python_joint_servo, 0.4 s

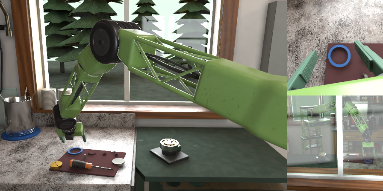R joints -12 71 67 -74 27 -74, 1188 127 74, 58 -33 -75, -50 -87 0, 94. Torso joints 885. Base. Camera 69 490 581, 79 -56 -24, -57 -82 1
arm.servo_j([-0.206, 1.238, 1.171, -1.290, 0.479, -1.299])
arm.gripper.move(0.094)
torso.move(0.885)
base.move(0.000, 0.000, 0.000)

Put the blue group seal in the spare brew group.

arm.servo_j([-0.206, 1.244, 1.170, -1.301, 0.477, -1.286])
